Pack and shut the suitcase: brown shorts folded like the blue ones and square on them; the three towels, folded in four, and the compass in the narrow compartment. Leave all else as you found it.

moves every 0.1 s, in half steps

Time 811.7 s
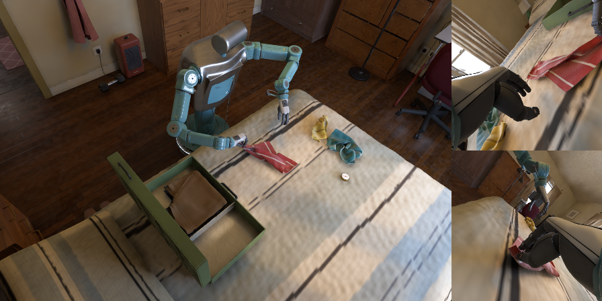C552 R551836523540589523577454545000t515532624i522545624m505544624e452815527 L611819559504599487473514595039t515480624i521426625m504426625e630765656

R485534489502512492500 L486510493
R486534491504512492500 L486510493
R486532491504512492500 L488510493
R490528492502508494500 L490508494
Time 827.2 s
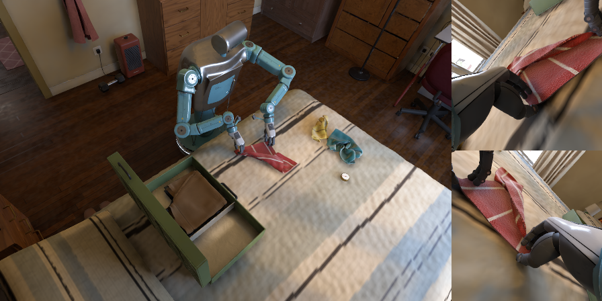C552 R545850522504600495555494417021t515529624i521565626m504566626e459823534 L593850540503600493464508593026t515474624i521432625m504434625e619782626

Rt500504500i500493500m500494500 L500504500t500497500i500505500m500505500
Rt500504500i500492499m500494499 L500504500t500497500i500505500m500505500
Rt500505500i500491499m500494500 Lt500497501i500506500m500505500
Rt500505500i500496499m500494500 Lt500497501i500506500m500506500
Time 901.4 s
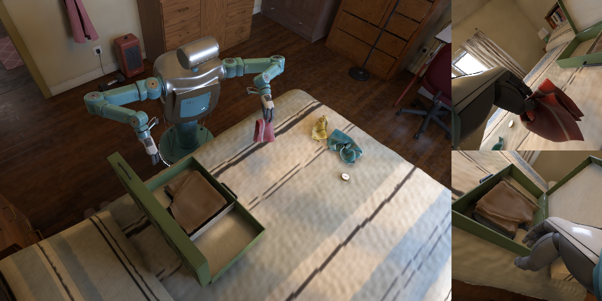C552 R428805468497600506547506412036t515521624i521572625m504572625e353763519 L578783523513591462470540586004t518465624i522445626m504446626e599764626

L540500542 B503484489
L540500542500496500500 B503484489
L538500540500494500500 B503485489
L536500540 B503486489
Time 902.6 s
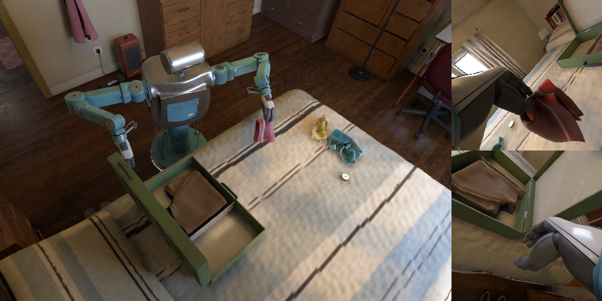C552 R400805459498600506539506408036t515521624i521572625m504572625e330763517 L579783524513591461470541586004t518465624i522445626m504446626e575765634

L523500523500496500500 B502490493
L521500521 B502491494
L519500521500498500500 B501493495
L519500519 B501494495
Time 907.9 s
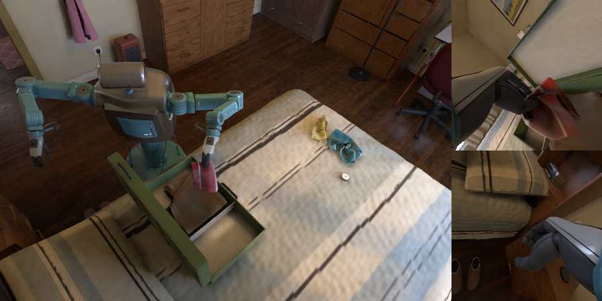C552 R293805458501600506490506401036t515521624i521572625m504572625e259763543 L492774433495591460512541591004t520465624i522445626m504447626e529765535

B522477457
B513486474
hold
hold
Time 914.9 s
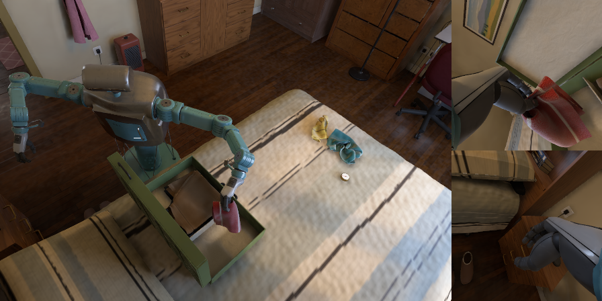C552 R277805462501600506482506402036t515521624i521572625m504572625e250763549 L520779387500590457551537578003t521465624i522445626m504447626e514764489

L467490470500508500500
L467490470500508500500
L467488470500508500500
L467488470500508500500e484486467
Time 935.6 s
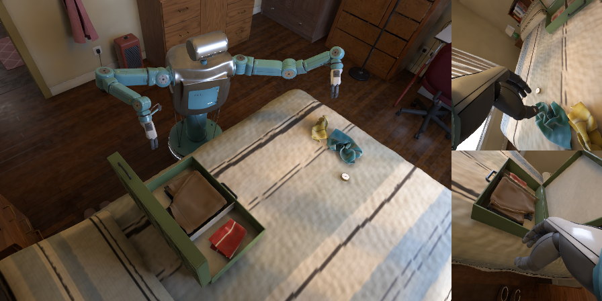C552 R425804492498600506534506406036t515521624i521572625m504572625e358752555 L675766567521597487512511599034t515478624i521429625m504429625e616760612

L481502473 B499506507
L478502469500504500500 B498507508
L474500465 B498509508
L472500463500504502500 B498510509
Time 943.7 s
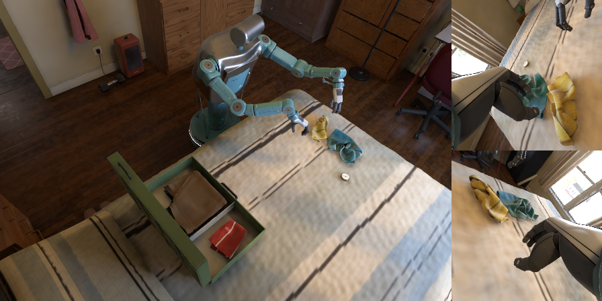C552 R635820538503600499597496475040t515519624i521574625m504574625e540790552 L694807580507600497490504599039t515480624i521426625m504426625e647788653

hold
hold
R492500496500500498500 L494506494500492500500
R480498491 L487512487500484500500
R471498487498500496500 L479518481500476500500
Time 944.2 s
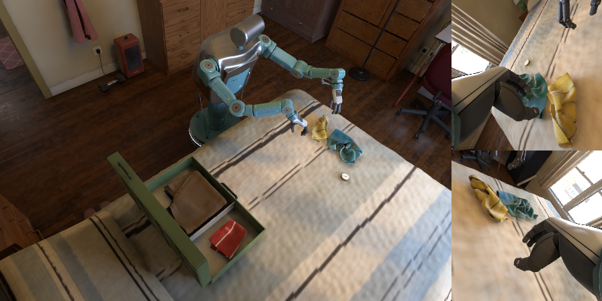C552 R633820537504600499597496475040t515519624i521574625m504574625e538791551 L693809579507600498484504599039t515480624i521426625m504426625e646790653

R465496484498500494500 L477520477498472500500
R461496484498498494500e453516472 L475524475498468500500
R461496484500498494500 L473526475498468500500
R461496482500500494500 L473524475498468502500
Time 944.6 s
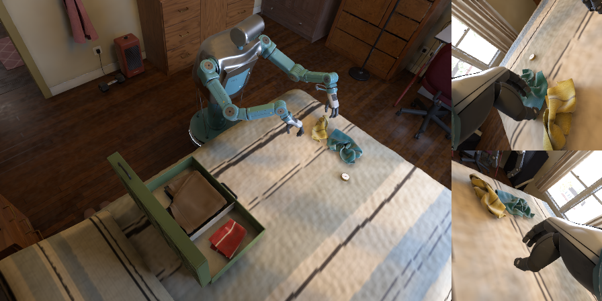C552 R625819534509600498597491476040t515519624i521574625m504574625e529795546 L688813574508600498463505593039t515480624i521426625m504426625e643797652

R461496482498500494500 L473524475498468502500
R461496482498500494500 L473524475500468500500
R461498484500500494500 L473526475500468500500
R461496484500500494500 L475524475498468500500
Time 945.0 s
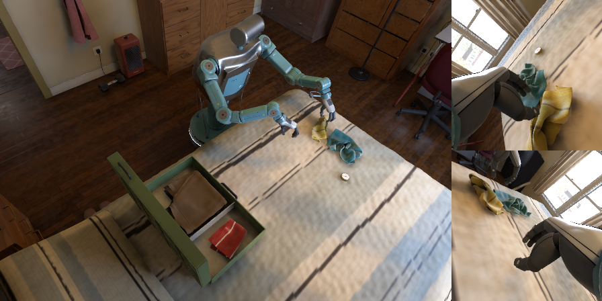C552 R617818530514599497596486476040t515519624i521574625m504574625e520799542 L683819568507600499442505581039t515480624i521426625m504426625e638802648

R461496482498500494500 L473524475498468502500
R459496482498500494500 L475528477498468502500
R455496484498500494500 L477532477500468500500e481506481
R453494486498500492500 L479534479498468500500e487502485
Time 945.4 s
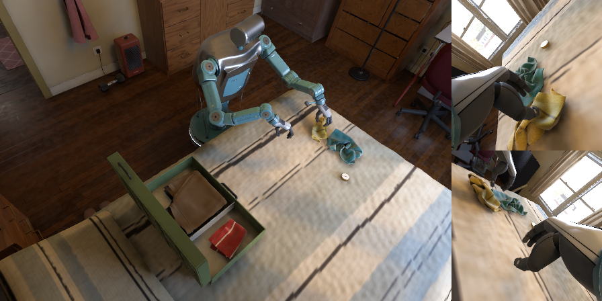C552 R608817527519598495595481476040t515519624i521574625m504574625e510801540 L677825563506600499424505565039t515480624i521426625m504426625e633804644

R451494486496500490500 L479534479498468500500e483502481
R451494484496500490500 L479538479498468502500
R451496484498500490500 L479538479498470502500
R451494486498500490500 L479538481498472502500
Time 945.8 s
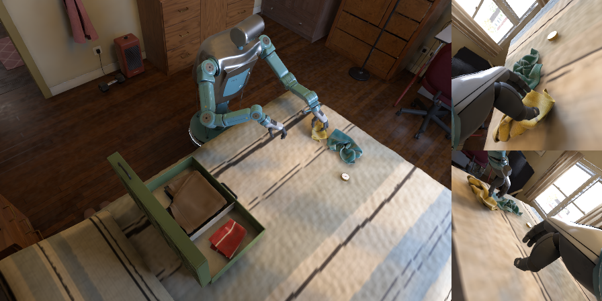C552 R598816524526596493593473477040t515519624i521574625m504574625e497804539 L673832559505600499411505546039t515480624i521426625m504426625e628805639

R453494488498500490500 L483540483498474500500
R461498488498500492500 L489550489498484500500
R468500490 L496558496500494500500
R476500495500500496500 L500554500
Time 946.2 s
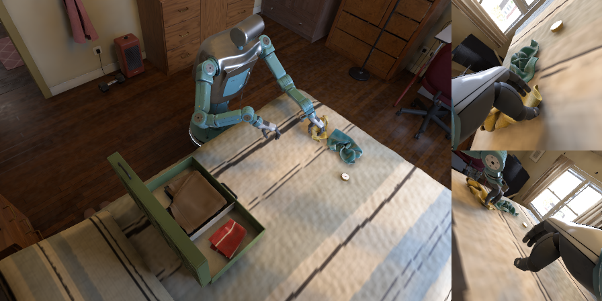C552 R590815521532595492592467477040t515519624i521574625m504574625e486805539 L670843556505600499406505534039t515480624i521426625m504426625e623806635

R482500495 L500540500
R490502498 L500520500
R496500498498500500500
L500502500
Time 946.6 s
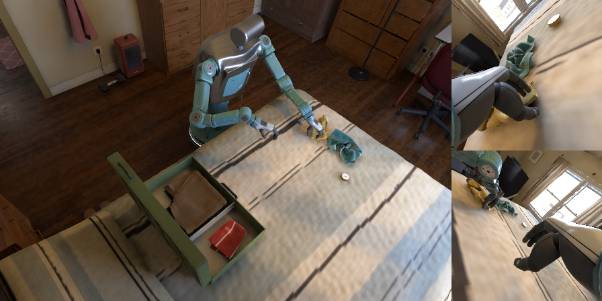C552 R587815521533594492591466477040t515519624i521574625m504574625e483805539 L670848556505600499406505534039t515480624i521426625m504426625e622808635

R500500500
Lt500497500i500502500m500502500
Lt500494500i500504500m500504500
Li500504500
Lt500495500i500504500m500504500
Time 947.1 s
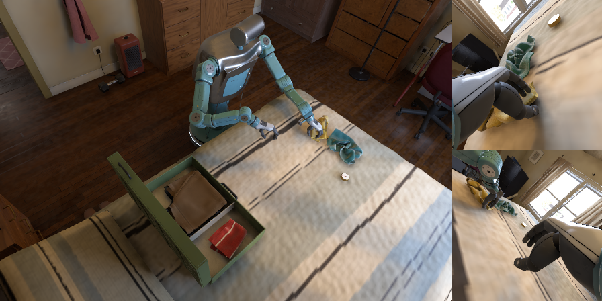C552 R587815521533594491591466477040t515519624i521574625m504574625e483805539 L670848556505600499406505534032t515476624i521429625m504429625e622808635

Lt500496500i500504500m500504500
Lt500496500i500505500m500504500
Lt500496500i500505500m500504500
Lt500496500i500505500m500505500
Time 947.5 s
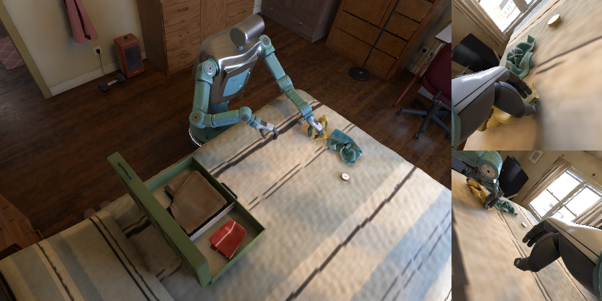C552 R587815521533594491591466477040t515519624i521574625m504574625e483805539 L670848556505600499406505534023t515471624i521433625m504432625e622808635

Lt500496500i500505500
Lt500496500i500506500m500505500
Lt500496500i500506500m500505500
Lt500496500i500507500m500505500
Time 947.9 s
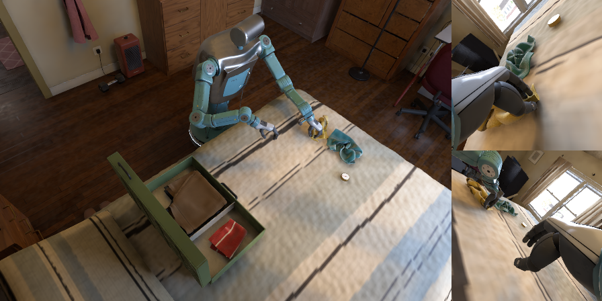C552 R587815521533594491591466477040t515519624i521574625m504574625e483805539 L670848556505600499406505534015t515467625i521438626m504437626e622808635

Lt500495500i500507500m500506500
Lt500495499i500508499m500506499
Lt500494500i500509499m500507499
Lt500494500i500508499m500507499
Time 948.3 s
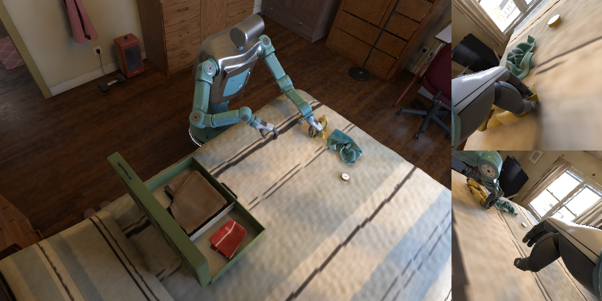C552 R587815521533594491591466477040t515519624i521574625m504574625e483805539 L670848556505600499406506534008t515465625i521444626m504440626e622808635

Lt500499499i500508498m500507499
Lt501491497i500508497m500505498
Lt501482495i499512496m501507497
Lt502475492i498515494m501509496
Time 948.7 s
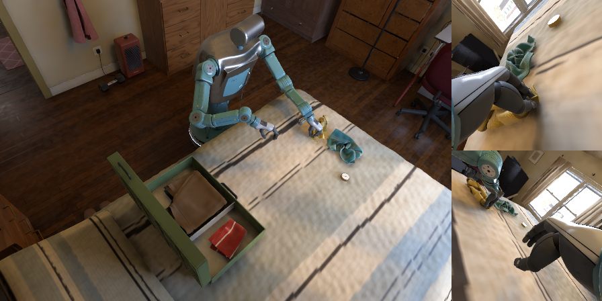C552 R587815521533594491591466477040t515519624i521574625m504574625e483805539 L670848556505600499406506534005t515465625i522448626m504443626e622808635

Lt502475491i497516493
hold
hold
hold
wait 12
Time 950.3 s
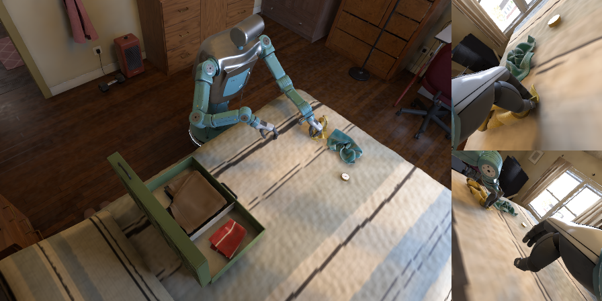C552 R587815521533594491591466477040t515519624i521574625m504574625e483805539 L670847556505600499406506534003t512464625i517447626m504444626e623808635

L496486500
L494466500
L494454500
L494452500498500502500
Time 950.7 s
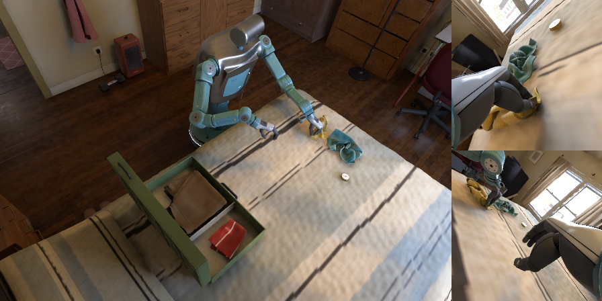C552 R587815521533594491591466477040t515519624i521574625m504574625e483805539 L669842556505600499406505534002t512464625i517447626m504445626e623807635

L494452500
L494456500
L496472500
hold
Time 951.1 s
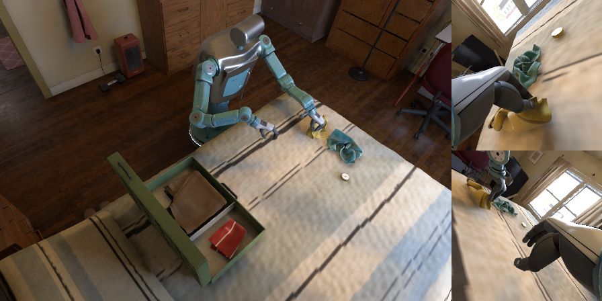C552 R587815521533594491591466477040t515519624i521574625m504574625e483805539 L668834556504600498406505534002t512464625i517447626m504445626e624805635

hold
hold
hold
hold
R496498500500498498500 L500486502500502498500
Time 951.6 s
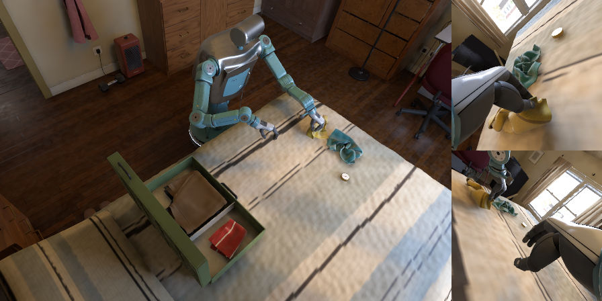C552 R587815521533594491591466477040t515519624i521574625m504574625e483805539 L668833556504600498406505534002t512464625i517447626m504445626e624805635

R490496500 L502470506498504496500
R482494501500498498500 L504452510498504494500
R480492503500496496500 L504444510498506494500
R478490501 L503438512498508494500e521486511
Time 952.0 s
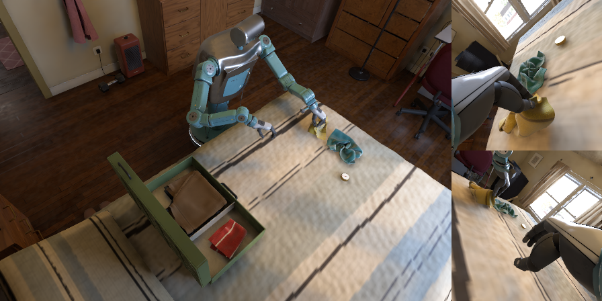C552 R584814521535593492591464479040t515519624i521574625m504574625e479804540 L669824558508600497408509537002t513463625i517447626m504445626e626804636

R478490501500498496500 L503438512498508494500
R478490501500496496500 L503438512496506494500
R478490503500496496500 L503438512496506494500
R478490501498498496500 L503438512498508494500e527476511
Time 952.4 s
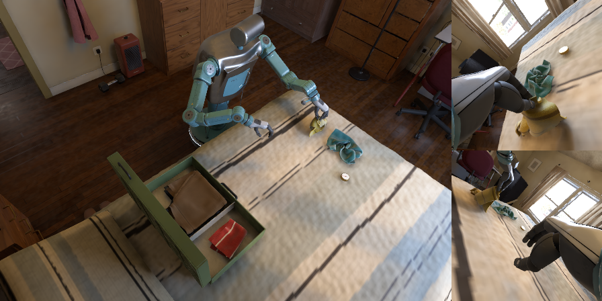C552 R579811521538592493590461481040t515519624i521574625m504574625e473803540 L670809561513599493411515543002t513463625i517447626m504445626e630801638

R478492501498496496500 L501438512498508494500e531470514
R478492501500496496500 L494438508496508494500e522474507
R478490501500496494500 L482440503496510494500
R480490501498496494500 L476442501496512494500
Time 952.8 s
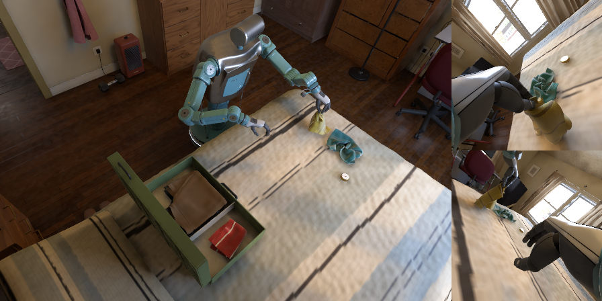C552 R575809521542590493589457484040t515519624i521574625m504574625e467801541 L668796562517598490415520548002t513463625i517447626m504445626e635796639

R478490501498496494500 L476442499496512494500
R478492501500496494500 L476442499496512494500
R478492501500496494500 L474442499496512494500t504478492
R478492501500496494500 L474442499496512494500e516466501
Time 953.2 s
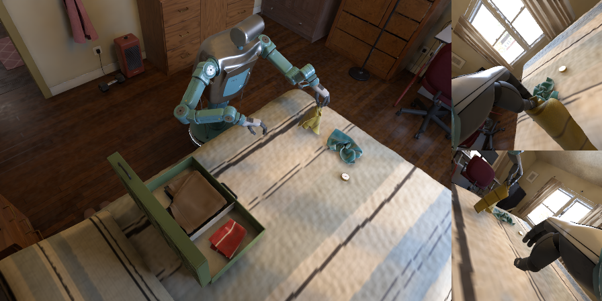C552 R570807522546588494587453487040t515519624i521574625m504574625e461799542 L662784562521597485420525555002t513463625i517447626m504445626e636792638

R478492501498496494500 L474442499496512494500e520462503
R480490501498496496500 L476442499496510494500e512466499
R480490501500496496500 L472446497496510494500
R482494501500496496500 L462450492494512494500
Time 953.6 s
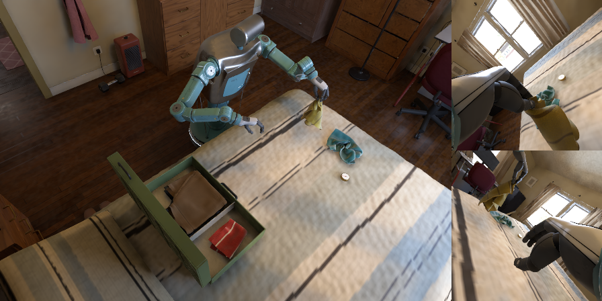C552 R566805522550587495586450490040t515519624i521574625m504574625e455796544 L657772561524595481426531560002t513463625i517447626m504445626e638785637

R484494501500498496500e478482505 L454456490494512496500e502468492
R486496501500498496500 L453460488496510496500e506460494
R486496501498496496500 L455460488496510496500e506456496
R486496499500496496500 L453462486496510496500e502460492
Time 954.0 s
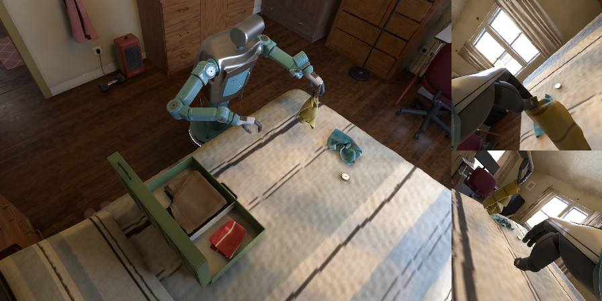C552 R563804522552585495585447492040t515519624i521574625m504574625e451793545 L647763558526593475433536565002t513463625i517447626m504445626e639777635

R486496499500498496500 L453460486496510496500e500456492
R486496499500498496500 L453460486496510498500e498456492
R486494501500498496500 L455460488496510498500e498454496
R488496501500498496500 L460468490496510498500e498464496
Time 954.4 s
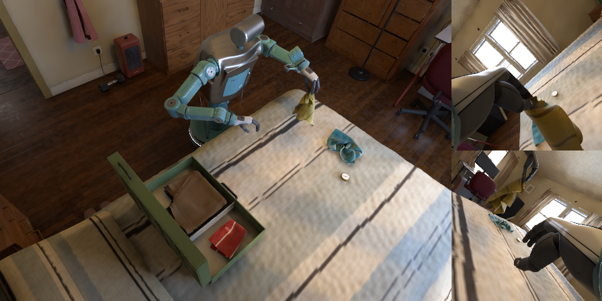C552 R560803522555584496583445493040t515519624i521574625m504574625e447790546 L638756556526592472437539568002t513463625i517447626m504445626e639768634

R490498502 L470476491496508498500e498472498
R494500500500498498500 L484488495e500484500
hold
hold
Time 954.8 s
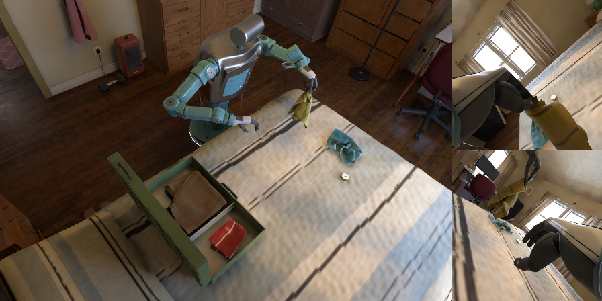C552 R559803522556583497582444494040t515519624i521574625m504574625e446790547 L634753554526591469440541569002t514463625i517447626m504445626e638764634

hold
hold
hold
hold
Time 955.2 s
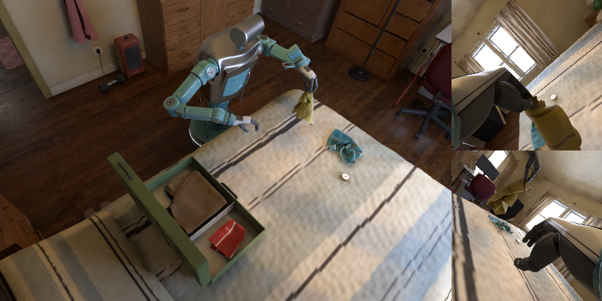C552 R559803522556583497582444494040t515519624i521574625m504574625e446790547 L634753554526591469440540569002t514463625i517447626m504445626e638764634

hold
hold
hold
hold
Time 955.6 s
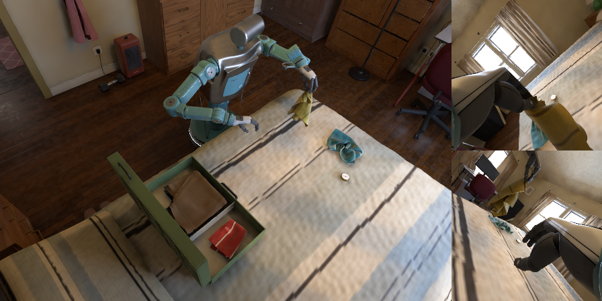C552 R559803522556583497582444494040t515519624i521574625m504574625e446790547 L634753554526591469440540569002t514463625i517447626m504445626e638764634

hold
hold
hold
hold
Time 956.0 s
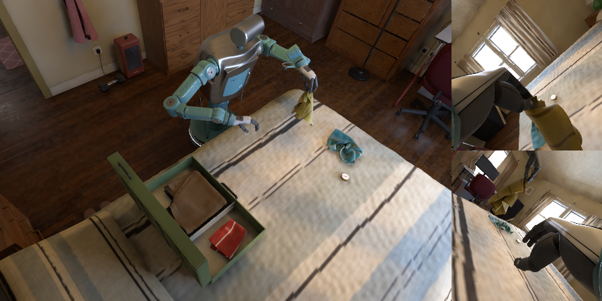C552 R559803522556583497582444494040t515519624i521574625m504574625e446790547 L634753554526591469440540569002t514463625i517447626m504445626e638764634

hold
hold
hold
hold
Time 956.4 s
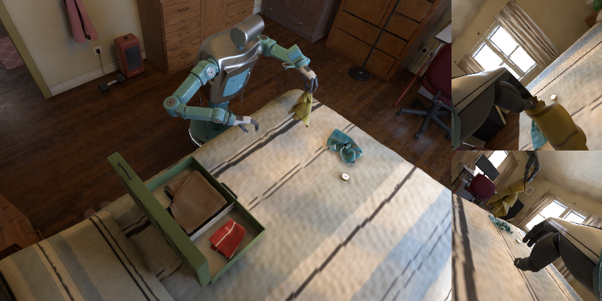C552 R559803522556583497582444494040t515519624i521574625m504574625e446790547 L634753554526591469440540569002t514463625i517447626m504445626e638764634

hold
hold
hold
hold
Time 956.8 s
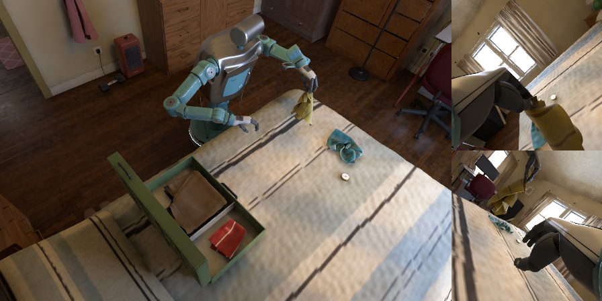C552 R559803522556583497582444494040t515519624i521574625m504574625e446790547 L634753554526591469440540569002t514463625i517447626m504445626e638764634

hold
hold
hold
hold
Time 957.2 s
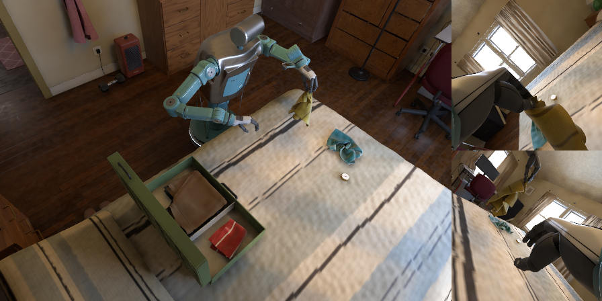C552 R559803522556583497582444494040t515519624i521574625m504574625e446790547 L634753554526591469440540569002t514463625i517447626m504445626e638764634

hold
hold
hold
hold
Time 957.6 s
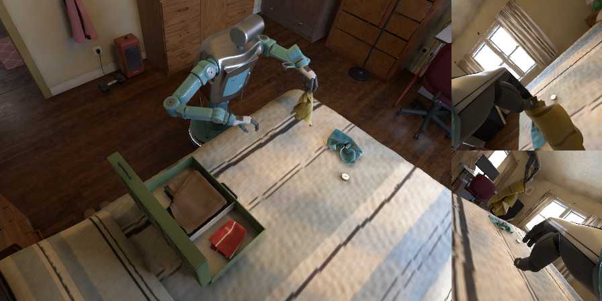C552 R559803522556583497582444494040t515519624i521574625m504574625e446790547 L634753554526591469440540569002t514463625i517447626m504445626e638764634

hold
hold
hold
hold
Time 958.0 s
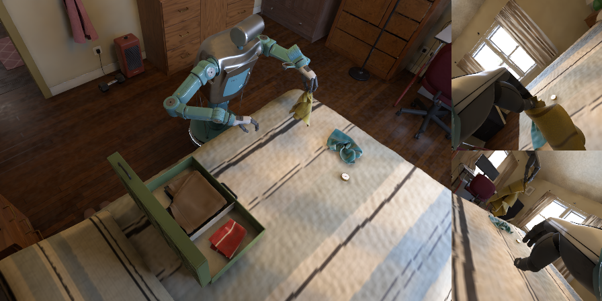C552 R559803522556583497582444494040t515519624i521574625m504574625e446790547 L634753554526591469440540569002t514463625i517447626m504445626e638764634

hold
hold
hold
hold
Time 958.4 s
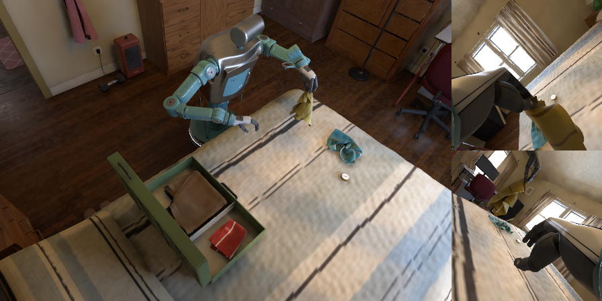C552 R559803522556583497582444494040t515519624i521574625m504574625e446790547 L634753554526591469440540569002t514463625i517447626m504445626e638764634

hold
hold
hold
hold
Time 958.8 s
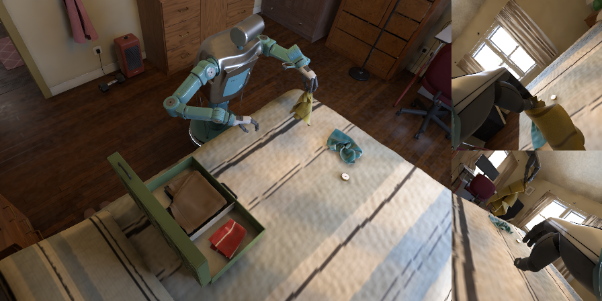C552 R559803522556583497582444494040t515519624i521574625m504574625e446790547 L634753554526591469440540569002t514463625i517447626m504445626e638764634

hold
hold
hold
hold
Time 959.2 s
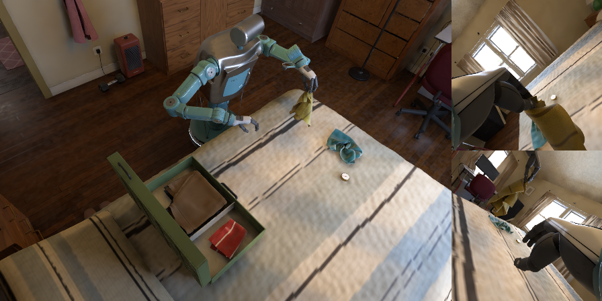C552 R559803522556583497582444494040t515519624i521574625m504574625e446790547 L634753554526591469440540569002t514463625i517447626m504445626e638764634

hold
hold
hold
hold
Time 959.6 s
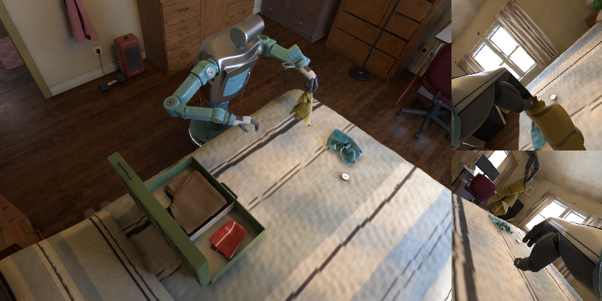C552 R559803522556583497582444494040t515519624i521574625m504574625e446790547 L634753554526591469440540569002t514463625i517447626m504445626e638764634

hold
hold
hold
hold
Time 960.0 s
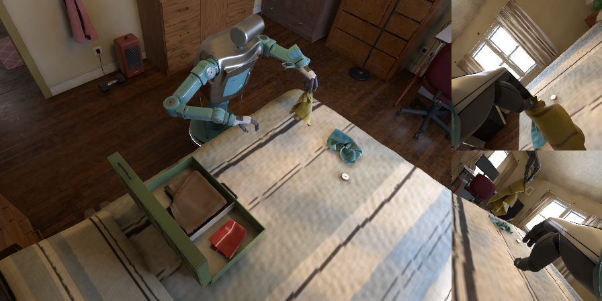C552 R559803522556583497582444494040t515519624i521574625m504574625e446790547 L634753554526591469440540569002t514463625i517447626m504445626e638764634

hold
hold
hold
hold
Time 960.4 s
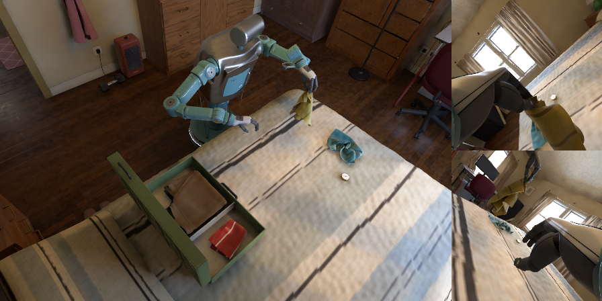C552 R559803522556583497582444494040t515519624i521574625m504574625e446790547 L634753554526591469440540569002t514463625i517447626m504445626e638764634

hold
hold
hold
hold
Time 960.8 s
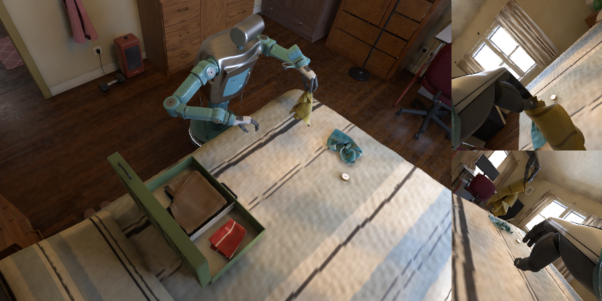C552 R559803522556583497582444494040t515519624i521574625m504574625e446790547 L634753554526591469440540569002t514463625i517447626m504445626e638764634

hold
hold
hold
hold
R504502500500500502500 L502508492
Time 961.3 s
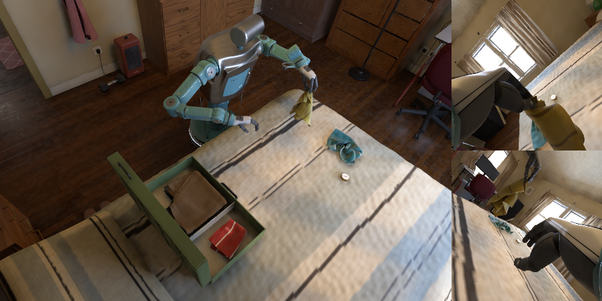C552 R559803522556583497582444494040t515519624i521574625m504574625e446790547 L634753554526591469440540569002t514463625i517447626m504445626e638764634

R508504500500500504500 L507520482
R514506499500500506500 L511532475e502508500
R516506499500500506500 L514538469502500500500e504502504
R516506499500500506500 L514540467e500506500
